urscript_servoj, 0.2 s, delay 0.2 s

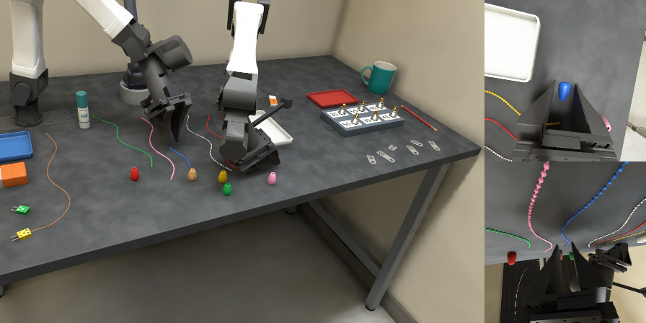R joints 61 8 125 15 118 37, 289 1 29, 64 19 -74, -27 96 1, 22. L joints 29 42 82 72 115 -58, 420 221 17, 0 50 -87, 100 0 -1, 34. Camera 1101 -306 582, -69 44 -57, 46 88 12
servoj([1.0728, 0.1316, 2.1754, 0.2663, 2.0673, 0.6497]) # right
rq_move(180) # right
servoj([0.5103, 0.7336, 1.4301, 1.2540, 2.0155, -1.0041]) # left
rq_move(141) # left

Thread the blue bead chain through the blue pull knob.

servoj([1.0702, 0.1613, 2.2112, 0.1991, 2.0672, 0.6465]) # right
servoj([0.5103, 0.7420, 1.4243, 1.2447, 2.0155, -1.0099]) # left
